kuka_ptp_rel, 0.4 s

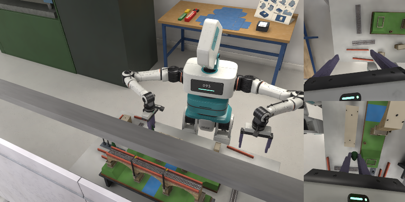R joints 89 73 -83 125 -88 95 -26, 362 -311 152, 1 0 -100, 98 -21 1, 25. L joints 107 65 -93 108 101 -99 44, 420 320 222, 0 0 -100, 0 -100 0, 128. Torso joints 361. Base. Camera 1511 195 1444, -70 -30 -64, -33 94 -8

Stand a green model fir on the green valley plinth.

R: PTP_REL {A1 0.61, A2 -13.39, A3 -1.06, A4 6.40, A5 0.12, A6 -0.75, A7 19.77}
R: GRIP(22.4)
L: PTP_REL {A1 -0.22, A2 0.07, A3 -0.12, A4 0.11, A5 -0.19, A6 0.28, A7 -0.01}
SET_torso({t1 2.2})
